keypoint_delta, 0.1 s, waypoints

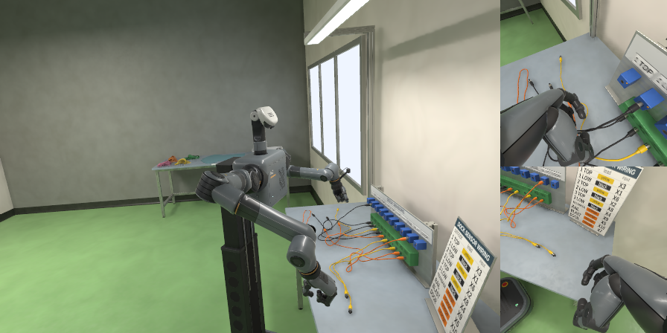R 161 655 900, -26 91 32, 95 31 -10, 12, tips 18 26 107, 26 66 109, 6 44 75, -13 40 67. L 520 656 1759, 30 80 -52, -10 -51 -85, 12, tips 17 -26 107, 26 -66 109, 6 -43 75, -13 -40 67. Base. Camera 849, -2 22 98, 100 9 0

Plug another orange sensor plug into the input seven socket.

R499500500495499499504502499t500500500i500500500m500500499r500500502 L472514525464504493482505499t500500500i500499500m500500499r500500500 B500500499
